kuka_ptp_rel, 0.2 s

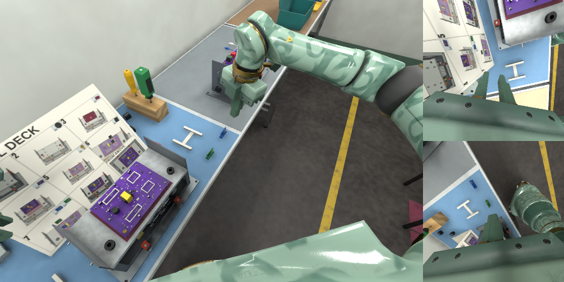R joints 74 39 -71 98 -138 113 81, 483 -179 245, 2 10 -99, -89 -45 -6, 0. L joints 37 87 -48 130 107 -95 -2, 307 378 214, 0 -1 -100, -96 -28 0, 22. Torso joints 417. Base. Camera 113 -18 645, 58 -14 -80, -24 -97 0

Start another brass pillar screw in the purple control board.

R: GRIP(0.1)
L: PTP_REL {A1 -3.43, A2 7.52, A3 -3.11, A4 -3.77, A5 -2.70, A6 12.47, A7 -4.70}
